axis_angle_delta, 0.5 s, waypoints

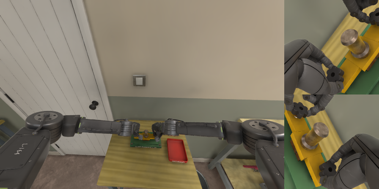R 517 -70 77, -1 -1 -100, 86 51 -1, 10, tips 12 23 104, 13 57 105, 6 36 59, -8 34 53, -18 33 48. L 518 54 77, -1 0 -100, -95 30 1, 11, tips 12 -23 104, 13 -57 105, 5 -37 59, -8 -34 52, -17 -33 48. Base. Camera 142 3 671, 81 3 -59, 4 -100 0

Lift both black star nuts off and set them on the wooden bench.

right position: 0.2 0.0 0.4; rotation: 0.04 -0.01 1.00 25.8; gripper: 0.0; thumb: 0.2 1.3 -0.4; index: 0.2 -1.4 -0.3; middle: 0.0 0.0 -0.4; ring: 0.0 0.0 -0.3; little: 0.0 0.0 -0.3
left position: 0.1 0.0 0.4; rotation: 0.00 -0.04 1.00 26.2; gripper: 0.0; thumb: 0.2 -1.1 -0.3; index: 0.2 1.5 -0.4; middle: 0.0 0.0 -0.5; ring: 0.0 0.0 -0.3; little: 0.0 0.0 -0.2
base: 0.0 0.0 0.0
